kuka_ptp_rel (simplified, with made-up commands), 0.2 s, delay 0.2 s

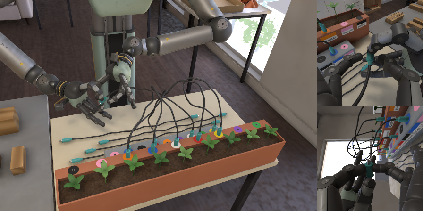R joints 53 69 -117 113 50 14 -127, 498 -178 164, 71 71 3, 6 -2 -100, 6, tips 0 -14 128, 23 78 145, 0 10 130, -23 78 145. L joints 60 21 -104 117 18 -56 149, 480 -170 168, 66 -63 -42, -70 -71 -3, 28, tips 0 24 145, 23 -102 129, 0 -22 146, -23 -102 129. Torso joints 749. Base. Camera 1162 -278 711, -70 32 -64, 36 93 7

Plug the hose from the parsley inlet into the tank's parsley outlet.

R: GRIP(0.0)
L: GRIP(17.6)
L: SET_thumb({thumb_x 0.0, thumb_y -1.6, thumb_z 0.0})
L: SET_middle({middle_x 0.0, middle_y 1.7, middle_z 0.0})
